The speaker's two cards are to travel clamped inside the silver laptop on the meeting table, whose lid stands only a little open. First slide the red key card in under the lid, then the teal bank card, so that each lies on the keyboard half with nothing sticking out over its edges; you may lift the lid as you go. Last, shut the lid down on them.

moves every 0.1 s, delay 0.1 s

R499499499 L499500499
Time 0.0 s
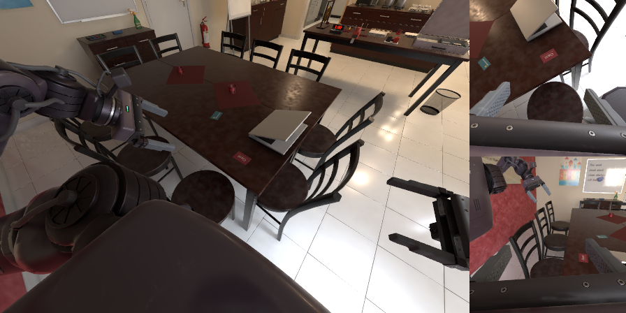C551 R575577280411507545544490589110e610576172 L451576335554573541532527409110e386569253

L499499500
L500498502
L501497505501501501500
L502496509501502502500e496487508
L504495514501503502500e494479513
R500500499 L507495518501503503500e494477518
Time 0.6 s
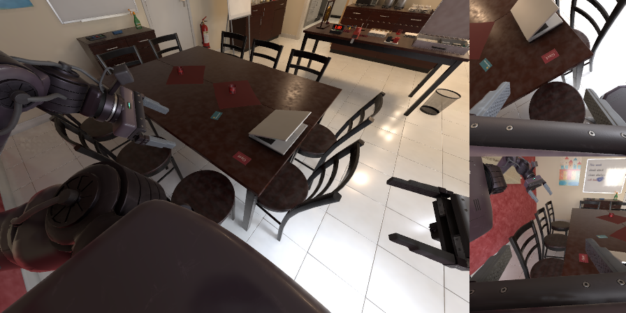C551 R575577280411507545544490589110e611576172 L452575339554574540529528409110e384564257

L510496522501503503500e495476523
L514497525501504502500e496473525
L518499528501505502500e499471530
L522503530500505502500e500473536
L526508531499504501500e503476539
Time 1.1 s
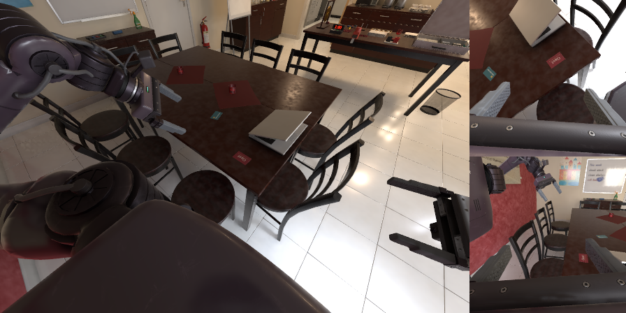C551 R575577280411507545544490589110e611576172 L460574353553577536521530407110e382548274

L530514532499504499500e507479540
L533520531498504498500e510483542
L535527529497503498500e513488544
L535534526496502498500e516495544
L535539523495501497500e517500542
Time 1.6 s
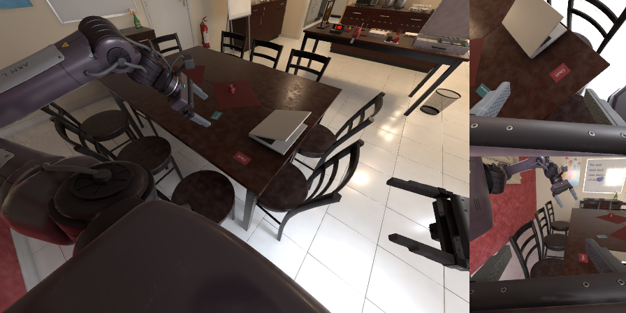C551 R575577280411507545544490589110e610576171 L478586370557577528514524404110e389540297

L533544519495499496500e519507539
L530548514495498497500e518512535
L526550509494498497500e517517531
L522550505494497497500e517520526
L519549502494496497500e515520521
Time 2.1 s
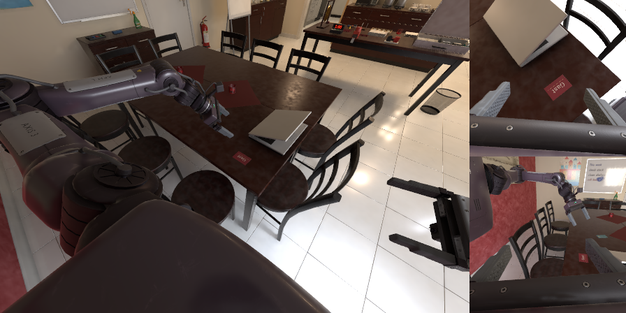C551 R575577279411507545544490589110e610576171 L496616379561577519518511402110e398547315

L514546499495495498500
L510541497496495498500
L508534495496496499500
L505527495497497499500
L503518497498498499500
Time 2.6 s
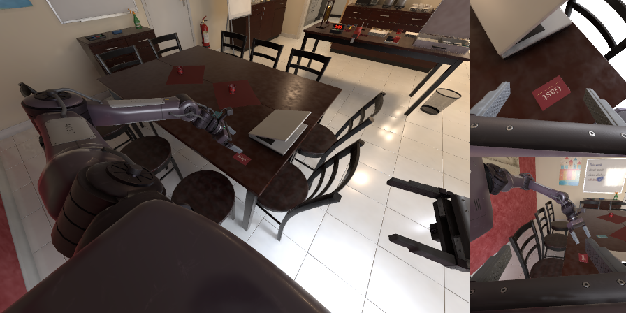C551 R575577279411507545544490589110e610576171 L501636378562577517525502403110e403556321

L501510497
hold
hold
hold
L500499499
hold
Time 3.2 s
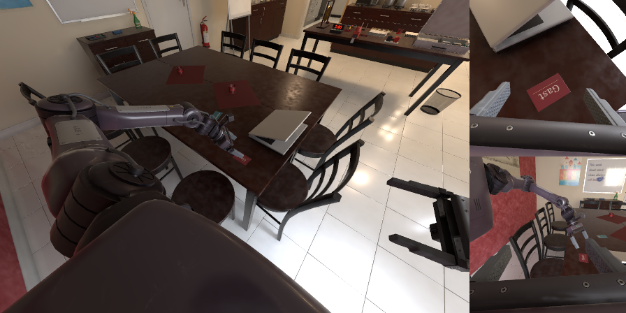C551 R575577279411507545544490589110e610576171 L502640378562576517526500403110e404558322

L500499498
L499498498
hold
L500499499
hold
L500500499500500500460
L502506500500500500460
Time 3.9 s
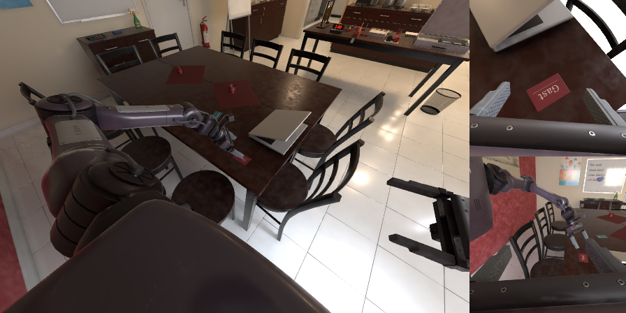C551 R575577279411507545544490589110e610576171 L502640377562576517526500403110e404558322

L505513500500500500460
L507516500
L506516500500500500460
L506515501500500500467
L506515501
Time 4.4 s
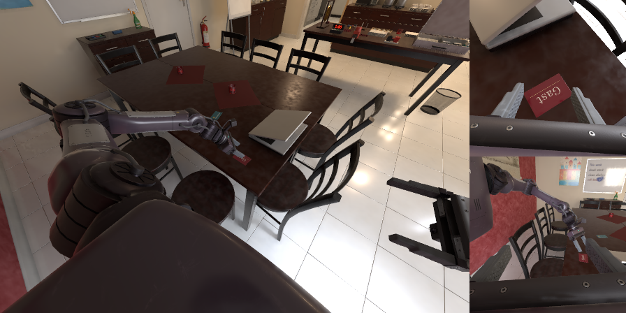C551 R575577279411507545544490589110e610576171 L505649378562577517526500403058e407564324

L506515500
L506515500e508517503
L506515501
L504516500
L503513500
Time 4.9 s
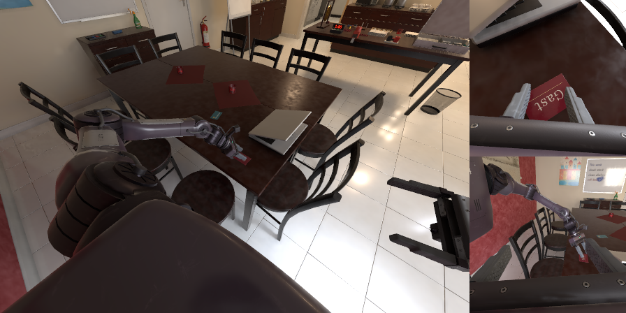C551 R574577279411507545544490589110e610576171 L509658379562577517526500403050e411571326

L502511499500498500500
L504506498500493500500
L501500499500500500500
L501499500
hold
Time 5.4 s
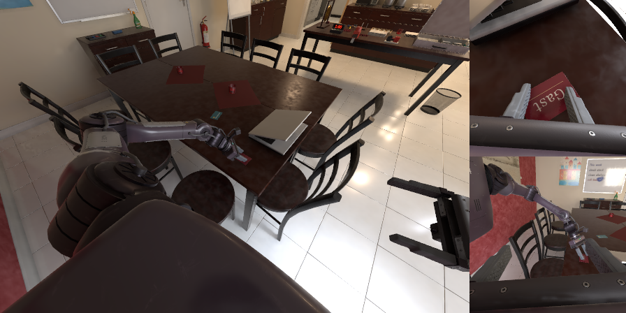C551 R574577279411507545544490589110e610576171 L509659379562576517526500403050e412572326

hold
hold
L503501498500495500500
L507503496500490500500
L509503494500486500500
L511503493500483500500
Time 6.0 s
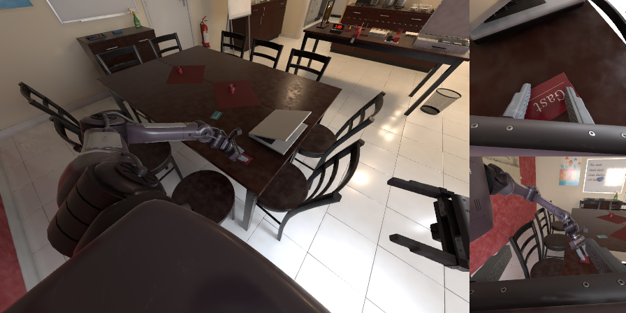C551 R575577279411507545544490589110e610576171 L512659379560576525539500408050e412573326

L512503493500482500500
L512503493499481500500
L511503492499481501500
L512503491500482501500
L512503491500482500500
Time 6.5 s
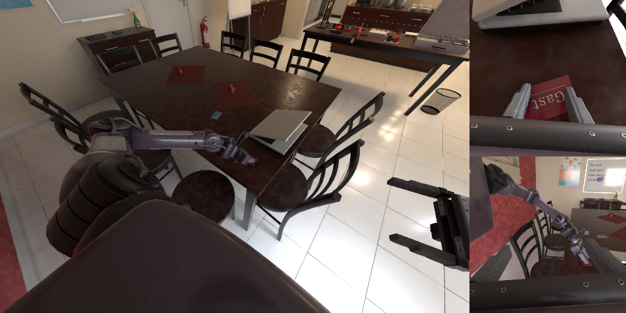C551 R575577280411507545544490589110e610576171 L518659376547576544568500427050e416579326

L511503492499482500500
L511503493499481500500
L512503492500481500500
L512503491499482500500
L512503491499482500500
